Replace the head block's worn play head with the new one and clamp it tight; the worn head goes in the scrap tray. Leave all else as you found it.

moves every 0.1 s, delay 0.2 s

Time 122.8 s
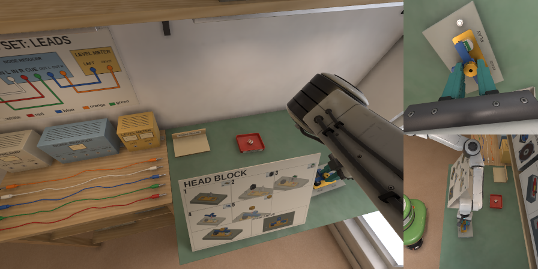C553 R627655313499600500501500400025e558552305

R500500499500546500500e503496501
R500500499500553500500
R500500499500554500500e502497501
R500500499499555500500
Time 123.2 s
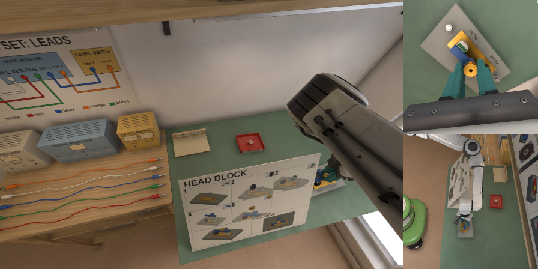C553 R627655313499600500465500406025e558551306

R500500500499555500500e503496501
R500500500499554500500
R500500500500554500500
R500500500500554500500e501499500
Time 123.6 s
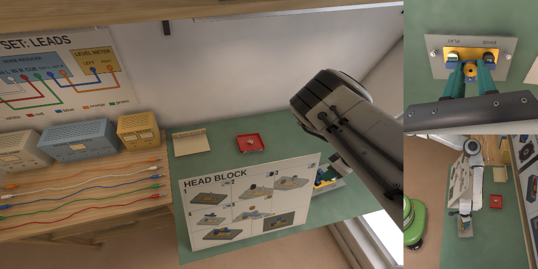C553 R627655313500600500413500451025e559549306

R500500500500554500500
R501500500499554500500e502498500
R501500500499554500500
R501500500500554500500e502499500
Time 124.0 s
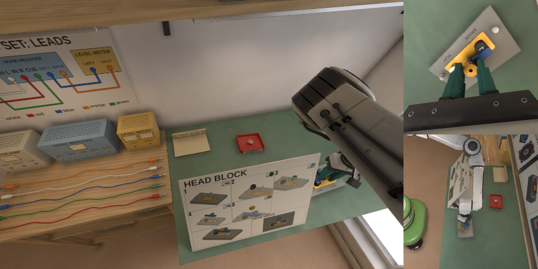C553 R626655313500600500407500538025e559549306

R501500500500554500500
R501500499500555500500e503496501
R501500499500555500500
R501500499500554500500e500499500
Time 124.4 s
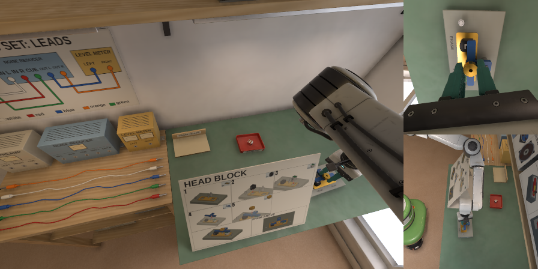C553 R626655313499600500453500588025e560549306

R501500499499554500500e501499500
R501500499499554500500
R501500499499555500500e501499500
R501500499499555500500
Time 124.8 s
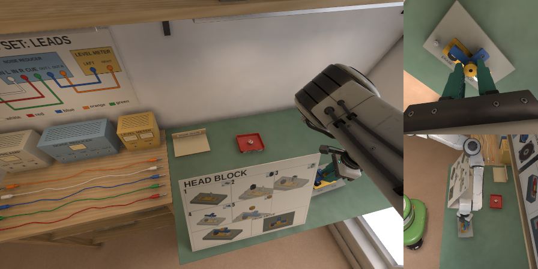C553 R626655313499600500540500592025e560548306

R501500499499551500500e501499500
R501499499499543500500
R501499499499535500500
R501500499499530500500e501500500
